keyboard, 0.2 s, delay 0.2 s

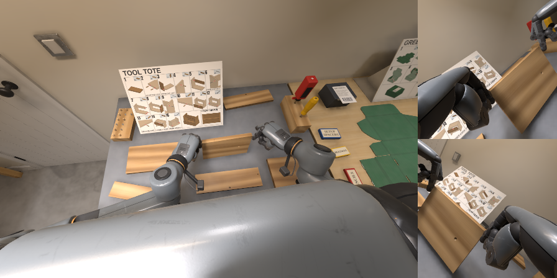R 185 551 295, -32 89 33, -45 -45 77, 0, tips 23 43 81, 23 47 124, 6 44 75, -13 40 67. L -41 553 259, 19 89 41, -20 44 -87, 0, tips 24 -44 81, 23 -47 123, 6 -44 75, -13 -40 67. Base. Head -9 62. Camera 698, 0 89 46, 100 0 0

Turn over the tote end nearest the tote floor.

R> a6 f2 w28 L> a6 f1 w29
